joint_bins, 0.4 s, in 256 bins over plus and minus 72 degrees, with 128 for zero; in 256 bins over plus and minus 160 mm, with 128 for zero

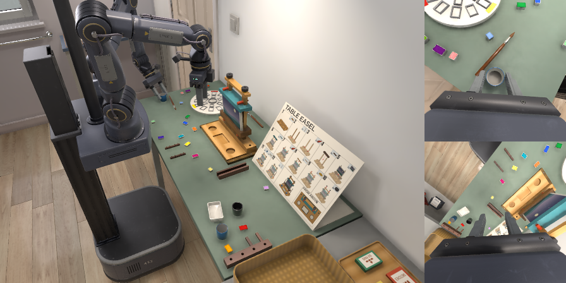R joints 24 -4 14 108 -19 74 35, 337 -332 333, 0 0 -100, 65 76 0, 43. L joints 29 41 -20 123 72 34 6, 339 290 32, 29 -49 -82, -86 -50 -1, 45. Torso joints 573. Base. Camera -22 -1257 911, 31 73 -62, 91 -41 -4

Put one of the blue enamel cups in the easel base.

128 128 128 128 128 128 128 100 127 127 127 128 127 128 130 75 128 128 128 128
